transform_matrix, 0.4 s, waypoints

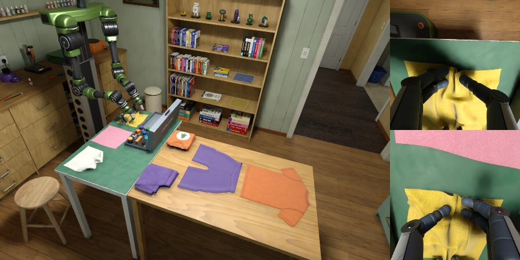R 467 -221 816, -1 0 -100, -97 -25 1, 18, tips 0 -16 141, 12 21 144, -12 18 144. L 466 -58 816, -1 0 -100, 100 -6 -1, 19, tips 0 16 141, 12 -20 144, -12 -19 144. Base. Camera 1446 -1533 1895, -24 78 -58, 94 33 6
right matrix: 0.246 -0.969 -0.010 0.467 -0.969 -0.246 -0.003 -0.221 0.001 0.011 -1.000 0.816; gripper: 0.018; thumb: 0.000 -0.016 0.141; index: 0.012 0.021 0.144; middle: -0.012 0.018 0.144
left matrix: 0.065 0.998 -0.009 0.466 0.998 -0.065 0.003 -0.058 0.002 -0.010 -1.000 0.816; gripper: 0.019; thumb: 0.000 0.016 0.141; index: 0.012 -0.020 0.144; middle: -0.012 -0.019 0.144
base: 0.000 0.000 0.000

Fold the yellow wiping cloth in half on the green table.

right matrix: 0.246 -0.969 -0.009 0.467 -0.969 -0.246 -0.003 -0.221 0.000 0.010 -1.000 0.816; gripper: 0.009; thumb: 0.000 -0.014 0.144; index: 0.012 0.014 0.145; middle: -0.012 0.012 0.144
left matrix: 0.065 0.998 -0.010 0.466 0.998 -0.065 0.002 -0.058 0.001 -0.010 -1.000 0.816; gripper: 0.034; thumb: 0.000 0.026 0.145; index: 0.012 -0.025 0.146; middle: -0.012 -0.025 0.146
